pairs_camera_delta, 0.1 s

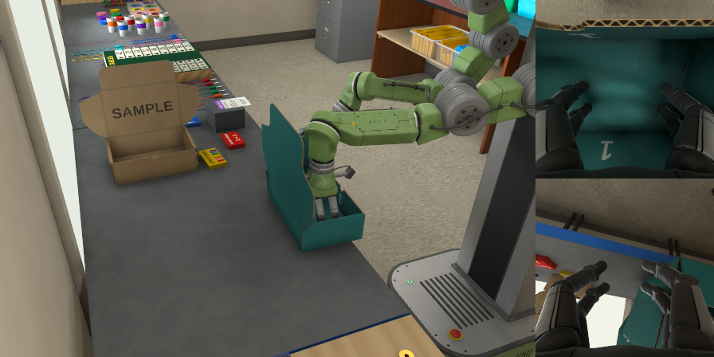R 116 -70 1417, -60 76 24, 53 60 -60, 48, tips 19 -32 147, 18 32 147, -18 32 146, -18 -32 147. L 127 101 1234, -1 84 54, 29 52 -80, 101, tips 18 58 147, 18 -58 146, -18 -58 146, -18 59 146. Base. Camera 1534, 0 -84 -55

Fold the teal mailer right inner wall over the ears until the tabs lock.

R: position x=-3 y=+11 z=-11 rotation rx=-1.0 ry=+3.5 rz=-12.7 grip=+1 thumb thumb_x=+0 thumb_y=+0 thumb_z=+0 index index_x=+0 index_y=+0 index_z=+1 middle middle_x=+0 middle_y=+1 middle_z=+0 ring ring_x=+0 ring_y=+0 ring_z=+0 | L: position x=+4 y=+13 z=+8 rotation rx=+0.0 ry=+0.4 rz=-0.4 grip=-2 thumb thumb_x=+1 thumb_y=+1 thumb_z=+0 index index_x=+0 index_y=+3 index_z=+2 middle middle_x=+0 middle_y=+0 middle_z=+0 ring ring_x=+0 ring_y=-10 ring_z=+2 | base forward=+0 left=+0 turn_left=+0.0
